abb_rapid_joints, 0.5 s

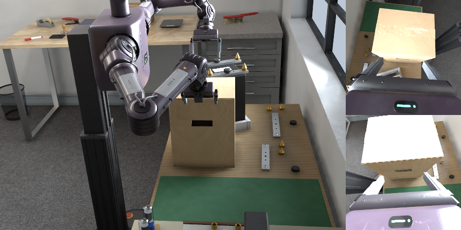R joints 42 62 -43 134 -70 4 66, 348 -71 1064, 3 64 -77, 100 -5 0, 110. L joints 142 87 -130 120 -80 37 35, 370 270 1132, -3 -56 -83, -100 6 0, 110. Torso joints 813. Base. Camera 395 -1616 1790, -9 89 -45, 100 7 -7
T_ROB_R: MoveAbsJ [42.3,62.0,-42.9,134.3,-69.9,3.8,65.6], vmax, fine, tool0;
T_ROB_R: g_MoveTo 110.0;
T_ROB_L: MoveAbsJ [141.7,87.0,-129.8,119.8,-80.0,37.0,35.4], vmax, fine, tool0;
T_ROB_L: g_MoveTo 110.0;
Set_torso [812.6];
Set_base [0.0,0.0,0.0];

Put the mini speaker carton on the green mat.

T_ROB_R: MoveAbsJ [42.1,62.1,-42.9,134.5,-69.7,3.6,65.4], vmax, fine, tool0;
T_ROB_R: g_MoveTo 70.0;
T_ROB_L: MoveAbsJ [137.6,88.1,-131.5,119.5,-76.2,34.1,33.5], vmax, fine, tool0;
T_ROB_L: g_MoveTo 70.0;
